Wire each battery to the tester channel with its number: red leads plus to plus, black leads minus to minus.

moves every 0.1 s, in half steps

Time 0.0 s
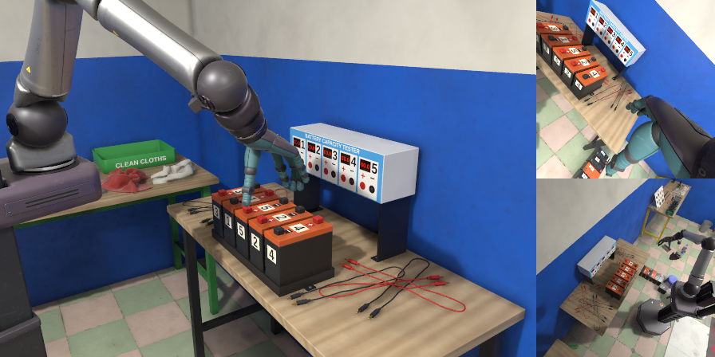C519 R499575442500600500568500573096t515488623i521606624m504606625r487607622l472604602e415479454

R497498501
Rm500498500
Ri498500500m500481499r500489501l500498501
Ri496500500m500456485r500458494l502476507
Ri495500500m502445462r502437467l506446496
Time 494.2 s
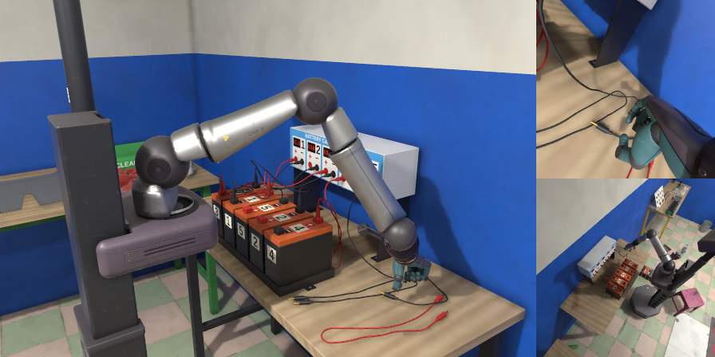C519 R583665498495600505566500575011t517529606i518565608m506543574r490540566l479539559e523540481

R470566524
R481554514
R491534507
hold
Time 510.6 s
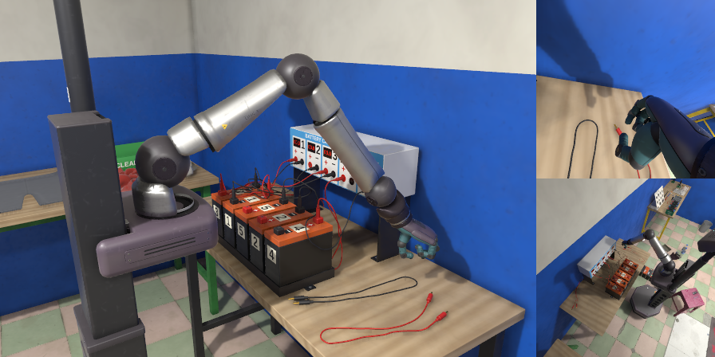C519 R597652507500600506600500495008t518530607i518563608m507544574r490540566l479539560e515528497

R527584492
R515554495
R506530496
hold
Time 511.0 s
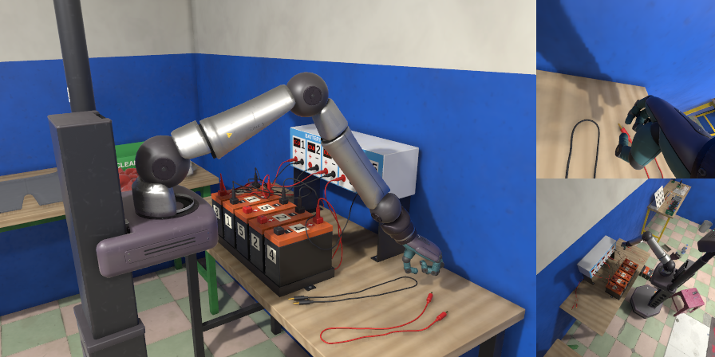C519 R600661506500600506600500492008t518530607i518563608m507544574r490540566l479539560e520538496

hold
hold
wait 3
R496500500
hold
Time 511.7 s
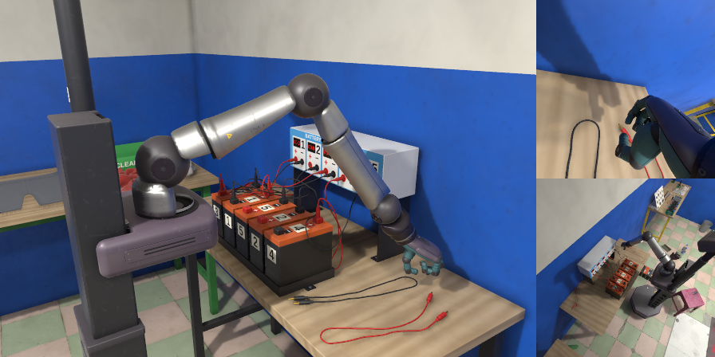C519 R600662507500600506600500492008t518530607i518563608m507544574r490540566l479539560e520538495

R496500500
hold
hold
R499516519t499496500i499504500e501520529
R501536538e501540548
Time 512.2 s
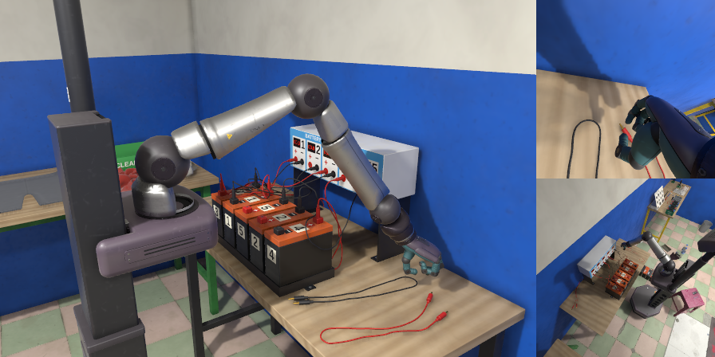C519 R599663508500600506600500492011t517528607i518565608m507544574r490540566l479539560e521539496

R502564553e505566561
R504578556e506580557
R502576542e508576538
R502560527e510562517
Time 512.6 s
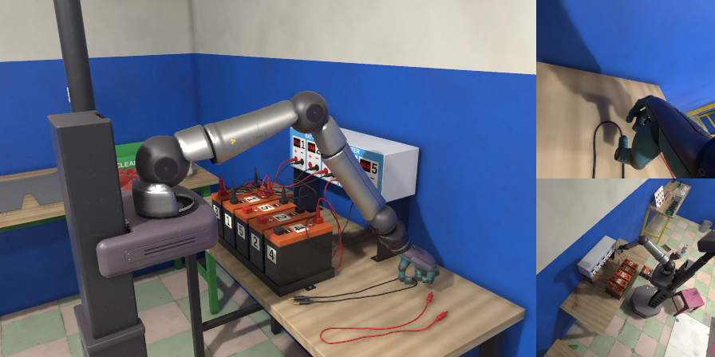C519 R600673515500600506600500492014t517526607i517567608m507544574r490540566l479539560e521549504

R500538511e507538503
Re504520500
hold
R496508498502500501500
